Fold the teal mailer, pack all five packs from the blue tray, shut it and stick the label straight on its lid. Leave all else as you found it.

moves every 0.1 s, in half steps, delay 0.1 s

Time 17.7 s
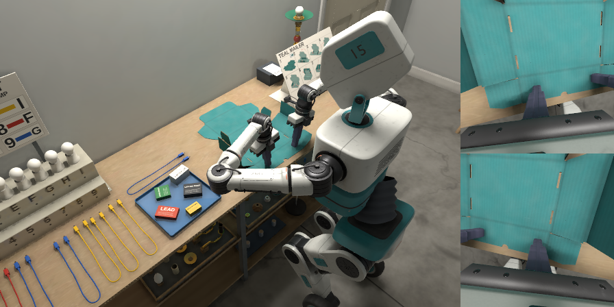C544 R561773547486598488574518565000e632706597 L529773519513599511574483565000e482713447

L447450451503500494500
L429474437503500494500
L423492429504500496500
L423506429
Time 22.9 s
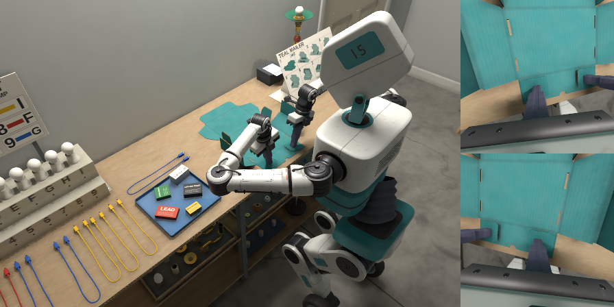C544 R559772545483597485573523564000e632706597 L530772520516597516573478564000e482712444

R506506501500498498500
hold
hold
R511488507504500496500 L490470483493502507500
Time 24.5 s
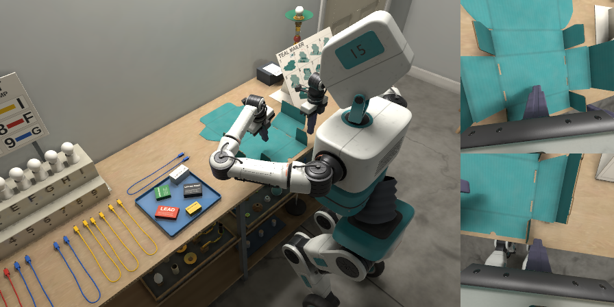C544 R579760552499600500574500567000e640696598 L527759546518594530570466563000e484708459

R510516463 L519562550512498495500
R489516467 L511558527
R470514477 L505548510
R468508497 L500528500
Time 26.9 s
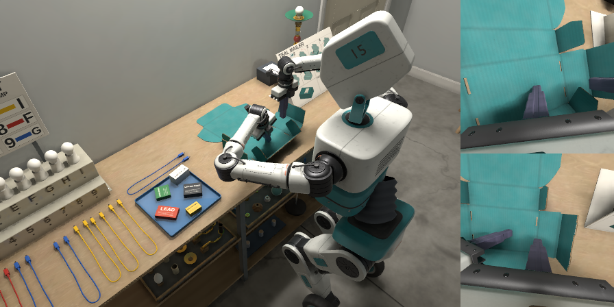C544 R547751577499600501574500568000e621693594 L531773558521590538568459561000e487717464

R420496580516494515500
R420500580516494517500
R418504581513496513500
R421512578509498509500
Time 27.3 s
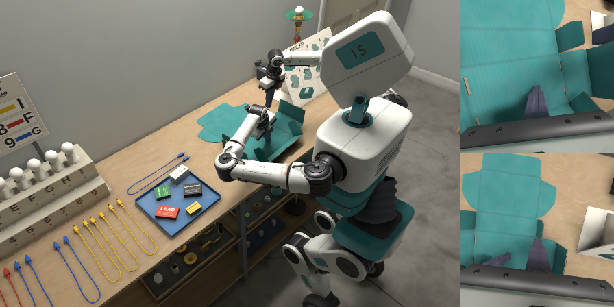C544 R531748594489599510571500571000e613692591 L531773558521590538567459561000e487717464

R438536564
R461558548504500502500
R484564526
R502554504
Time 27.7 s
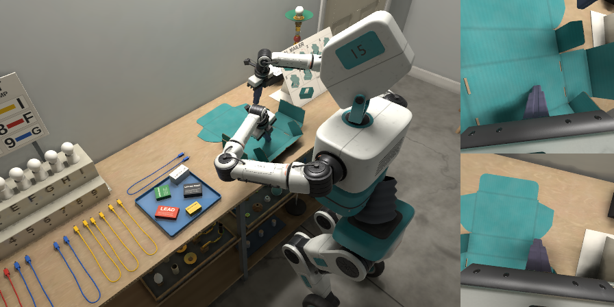C544 R518755607486598514570500571000e601696585 L531773558521590538568459561000e487717464

R515534490
R519508484500500502500
R524480478500500502500
R531458471502500502500
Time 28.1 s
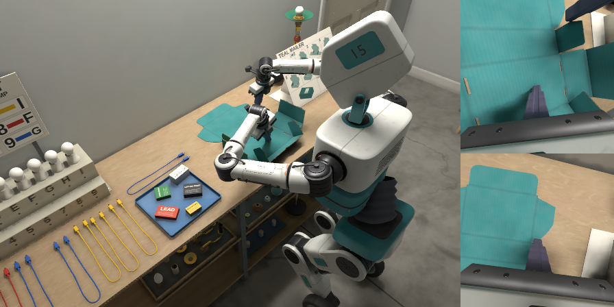C544 R520762606485598515570500571000e605700588 L531773558521590538568459561000e487717464

R540458462502500502500
R548468453500500502500e552474519
R545482443500498502500
R540494436500500500500
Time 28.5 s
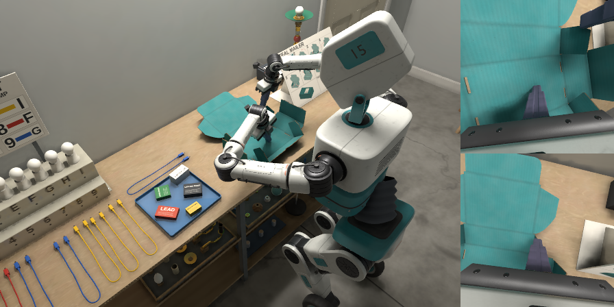C544 R528753599482597518570500571000e615694592 L531773558521590538567458561000e487717464

R538510436500500500500
R538522440500500500500
R535532450
R528538463498500500500
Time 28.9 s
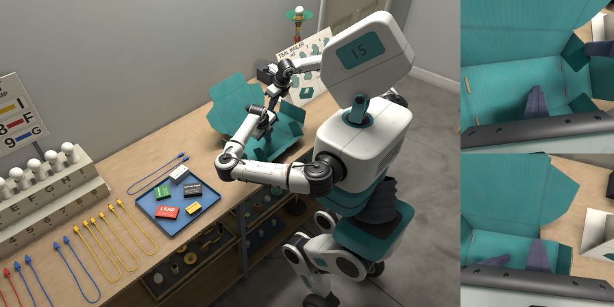C544 R536752586479596521570500571000e622693594 L531773558521590538568459561000e487717464

R520536476
R513534485
R505528493
hold
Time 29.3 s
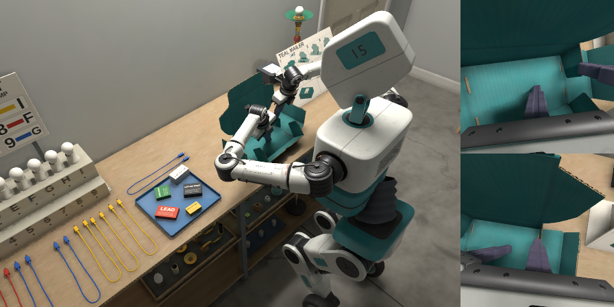C544 R541757580478595521570500571000e625695595 L531773558521590538568459561000e487717464

hold
L488490481485500508500
L474458464471498515500
L465434455470498517500
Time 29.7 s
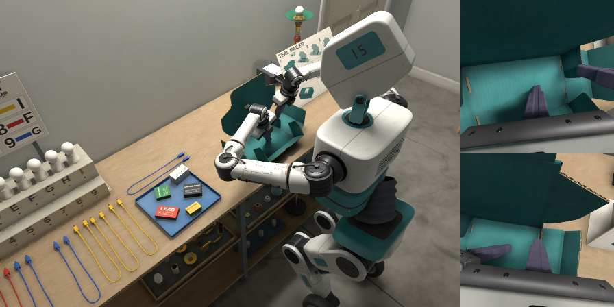C544 R542757580478595521570500571000e625695595 L531772557519592534568462563000e487715465

L467426447469498515500
L469434435473500513500
L474442424479500510500
L476450418481500510500
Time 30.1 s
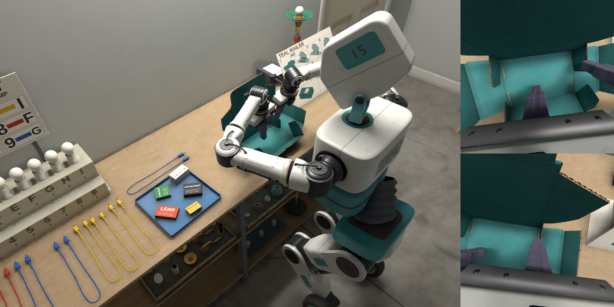C544 R542757579478595521570500571000e625695595 L524757545508599515571484569000e488702468

L476458416483500510500
L472478418485500508500
L469500427488500505500
L480514456492500503500
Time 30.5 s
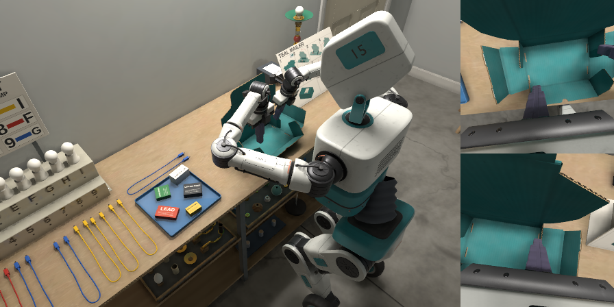C544 R541757579478595521570500571000e625695595 L519748527501600504571497570000e485696459

L491518487
L487516511
L476514524
L473516527
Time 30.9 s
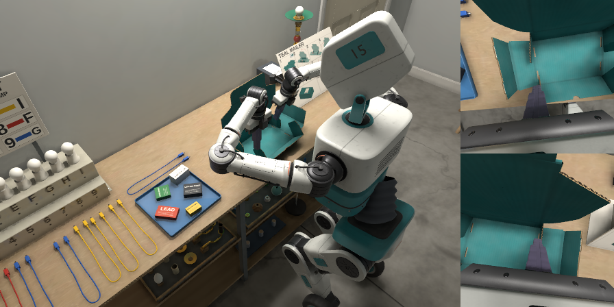C544 R542758580479596521570500571000e625695595 L515751523500600501571500570000e484698455

L474520525
L474522527
L474526527
L476528524
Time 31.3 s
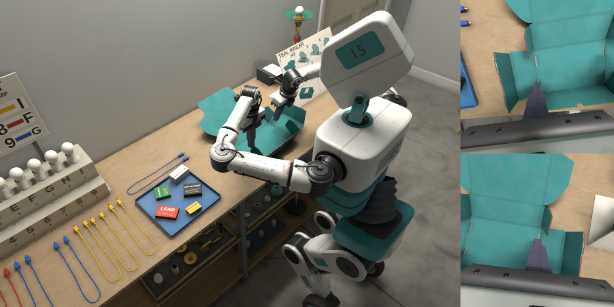C544 R541759580479596520570500571000e625696595 L509754528500600500571500570000e484699458

L480530520
L485524514
L493518509
hold
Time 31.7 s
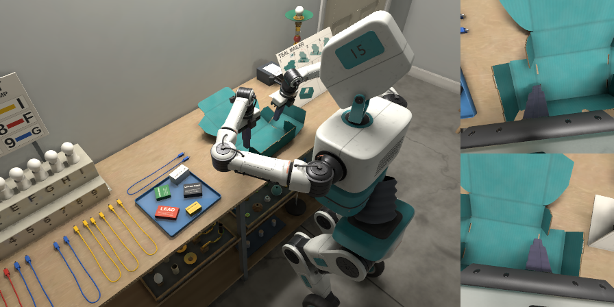C544 R541759580479596520570501571000e625696595 L505758533500600500571500570000e485701461

L500508502
hold
hold
R499466506 L517490514508500495500
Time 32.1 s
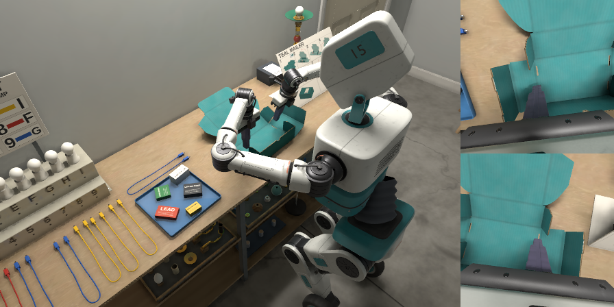C544 R541759580479596520570501571000e625696595 L505759533500600500571500570000e485702461

R495434513 L535478531515500490500
R483432528500500498500 L545486544523500488500
R468452545497502494500 L549508553527500485500
R457472556493502493500 L554522559529498485500
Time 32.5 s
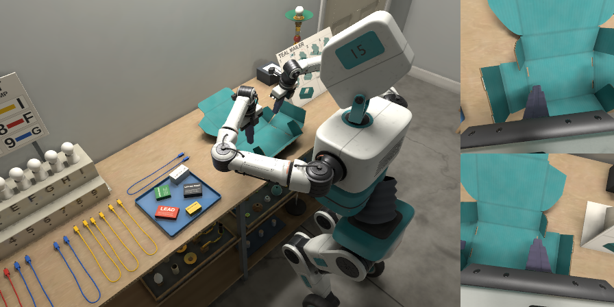C544 R540749583479596520570500571000e624691594 L511756539506599510571489570000e485702461

R454484561493502495500 L560528562527498487500
R454498563495502494500 L564530562525498487500
R452510561498502496500 L562534558523498488500e507532513
R459528550 L547544546517498492500
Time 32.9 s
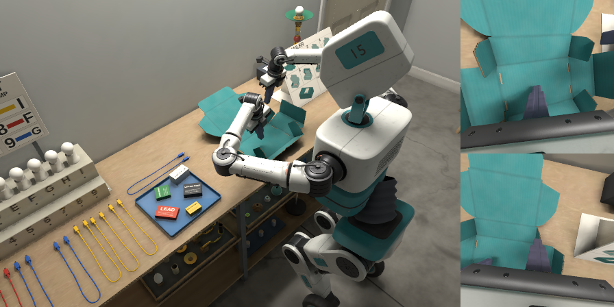C544 R530745596485598515571500570000e614690591 L524762552515594529568468566000e486710463

R473542537 L529554529512498495500
R490544517 L516552515
R502538498 L504542504
R513526489502500502500 L500524500
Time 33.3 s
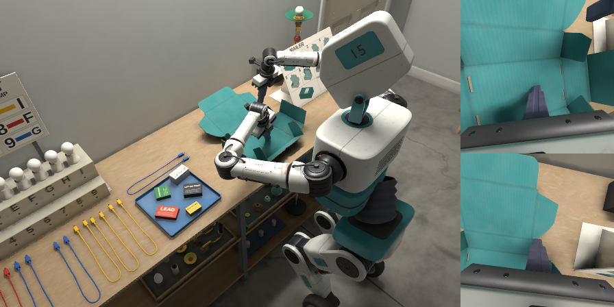C544 R524752604486598514572500570000e608694589 L531772559519591538565460564000e488717465

R517516484502500504500 L500522498
R526498477502500504500 L500522498
R533484467502500502500
R538484456502500502500
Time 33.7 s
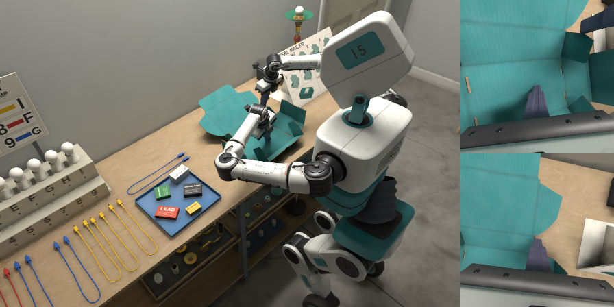C544 R528755600484597517572500570000e614695592 L531773559519590539565459563000e488717465

R539494450502500502500
R541508448502500502500e537492510
R539518448502500502500
R534526456502500502500
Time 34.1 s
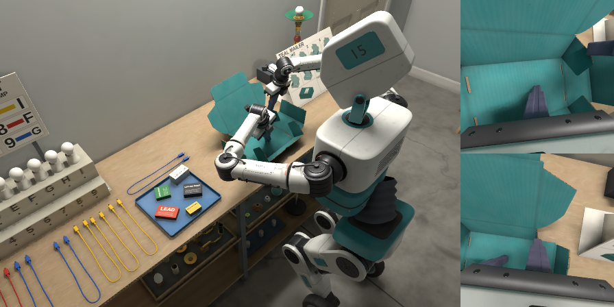C544 R537752589481596520572500570000e622693594 L531773559519590539565459563000e488717465

R527528467
R520528478
R513524487
R509520493498500498500
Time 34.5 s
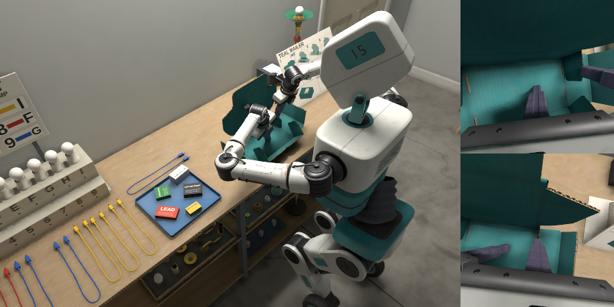C544 R543757582479595522572500570000e626694595 L531773559519590539565459563000e488717465

hold
hold
hold
L488492481485502508500
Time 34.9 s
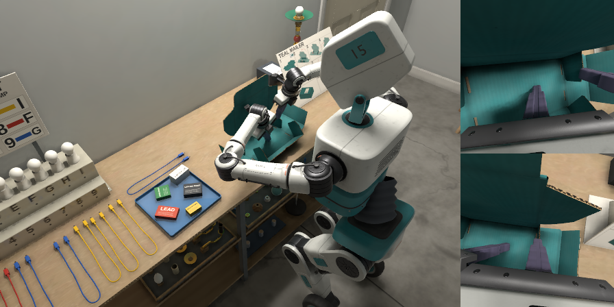C544 R543757581478595523572500570000e627695596 L531773559519590539565459563000e488717465

L476460462473502513500
L469436451469502515500
L471426447471502515500
L474432438473502515500
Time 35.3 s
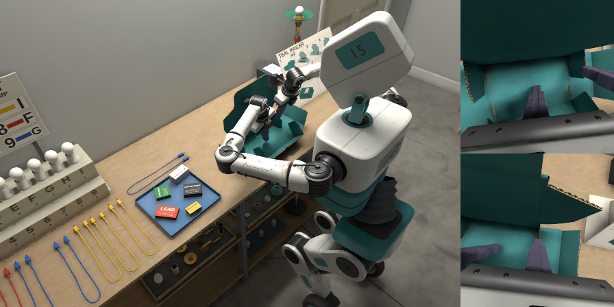C544 R543757581478595522572500570000e627695596 L527765553513596525569473568000e488709468

L477440428477502512500
L478446422481502510500
L478454420483500508500
L474474422485500508500
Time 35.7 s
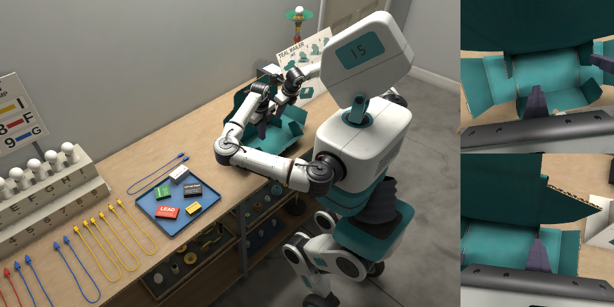C544 R543757581478595522572500570000e627695596 L522752538504599509571490570000e487699466

L471498429487500507500
L482512456490500503500
L490516485
L487516507
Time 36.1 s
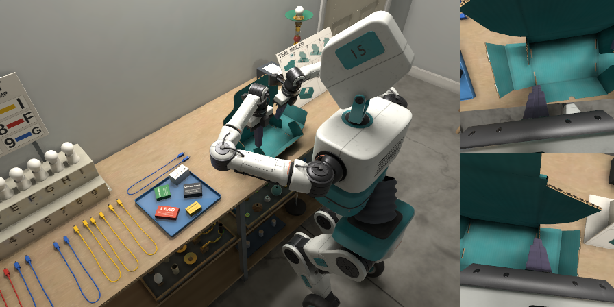C544 R543757581478595522572500570000e627695596 L517750524500600501571499570000e484697458

L476514520
L470518523
L468520521
L468524517
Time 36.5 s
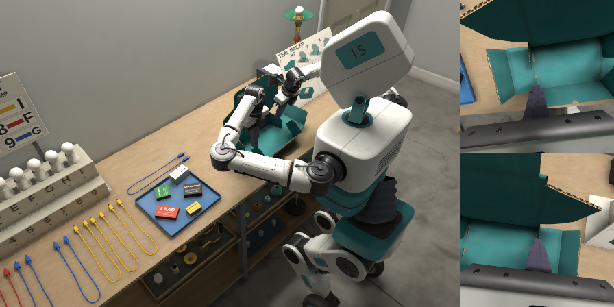C544 R543757581478595522572500570000e627695596 L513752527500600500571500570000e485699459

L470526517
L474530517
L477530516
L485526512
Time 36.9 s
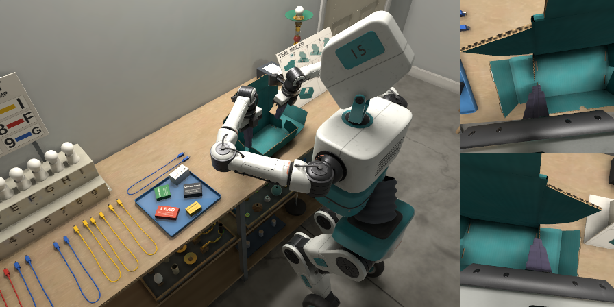C544 R543757581478595522572500570000e627695596 L506756531500600500571500570000e485701460

L491520507
L496514504
hold
hold
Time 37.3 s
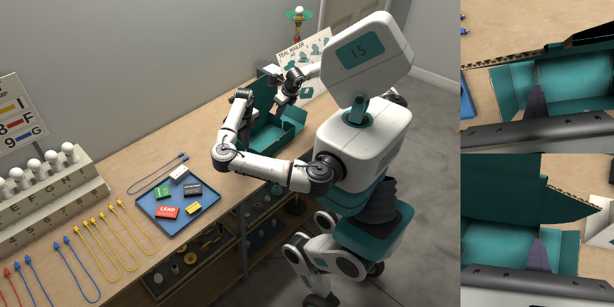C544 R543757581478595522572500570000e627695596 L504759533500600500571500570000e485702461

R510480503490498499500
R521448508480496502500
R528442519473496507500
R536460521467496509500
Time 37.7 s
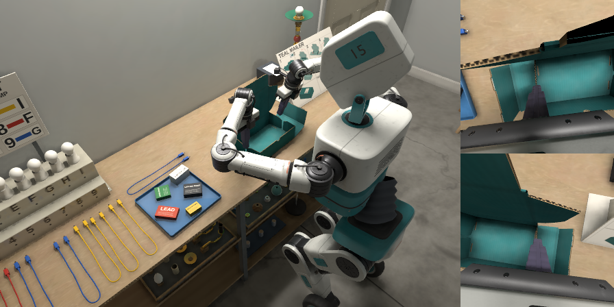C544 R547751582477596513570508571000e631694596 L504759533500600500571500570000e485702461

R538476522463496510500
R538480522463496510500
R540484522463494512500
R543486524465494512500
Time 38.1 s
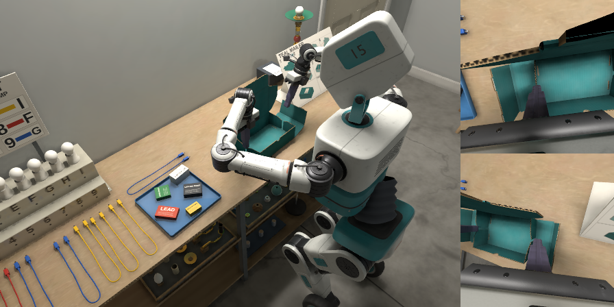C544 R555745586469594486566532568000e647697598 L504759533500600500571500570000e485702461

R545494530465496513500
R548506535467498515500
R553528545470498519500
R551550547474498523500
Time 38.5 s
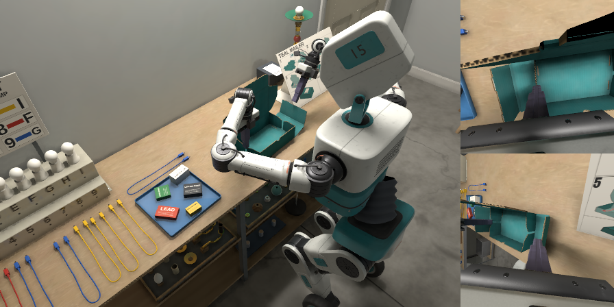C544 R565745593460583462559556558000e661703596 L504759533500600500571500570000e485702461

R529576531482500518500
R502592504487500513500e517530492
R476592476493500507500e494522501
R460576462e482522504
